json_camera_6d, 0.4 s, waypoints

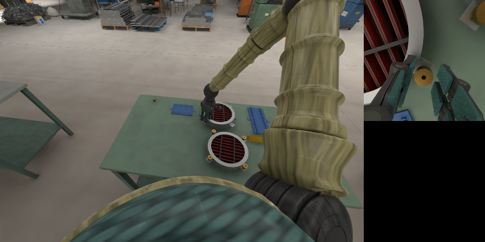R 169 -21 947, 0 66 75, -68 55 -49, 35. Base. Camera 778, 0 -65 -76
{"arm": {"position": [0.169, -0.021, 0.947], "rotation": [0.735, 0.509, -0.449, -0.679, 0.551, -0.486], "gripper": 0.035}, "base": [0.000, 0.000, 0.000]}

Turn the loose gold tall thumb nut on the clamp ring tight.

{"arm": {"position": [0.169, -0.021, 0.947], "rotation": [0.990, -0.106, 0.090, 0.139, 0.743, -0.655], "gripper": 0.035}, "base": [0.000, 0.000, 0.000]}
